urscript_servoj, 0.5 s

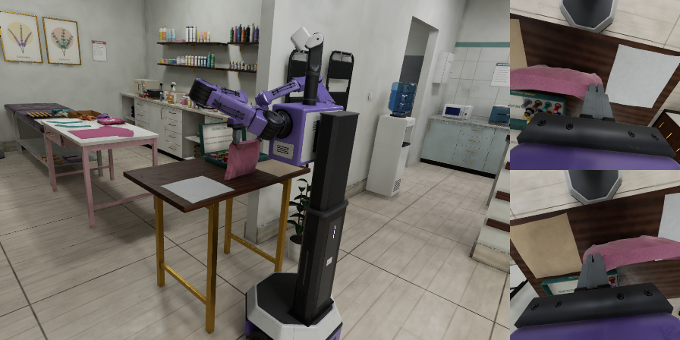R joints 131 29 63 120 -37 -83 101, 376 -57 224, 0 0 -100, 0 100 0, 2. L joints 123 46 69 127 -41 -96 104, 378 124 223, 1 0 -100, 0 100 0, 2. Torso joints 772. Base. Camera -735 1213 579, 63 -71 -31, -73 -68 7
servoj([2.2935, 0.5061, 1.0945, 2.0995, -0.6371, -1.4416, 1.7567]) # right
rq_move(249) # right
servoj([2.1461, 0.8045, 1.2062, 2.2090, -0.7148, -1.6768, 1.8106]) # left
rq_move(249) # left
set_torso([0.772])
set_base([0.000, 0.000, 0.0000])

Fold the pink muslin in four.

servoj([2.3937, 0.5312, 1.1472, 2.1173, -0.4883, -1.5310, 1.7829]) # right
rq_move(242) # right
servoj([2.2601, 0.8192, 1.2465, 2.2281, -0.5466, -1.7599, 1.8502]) # left
rq_move(242) # left
set_base([0.000, 0.000, -0.0001])
